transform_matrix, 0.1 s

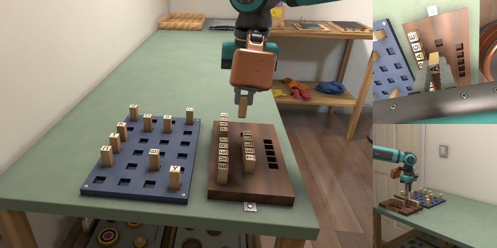R 718 218 108, 0 1 -100, -65 -76 0, 17. Camera 299 655 371, 72 -49 -49, -56 -83 1
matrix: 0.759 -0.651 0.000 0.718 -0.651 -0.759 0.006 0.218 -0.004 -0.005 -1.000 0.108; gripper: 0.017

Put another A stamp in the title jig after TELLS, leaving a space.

matrix: 0.758 -0.652 0.000 0.716 -0.652 -0.758 0.000 0.202 0.000 0.000 -1.000 0.104; gripper: 0.000
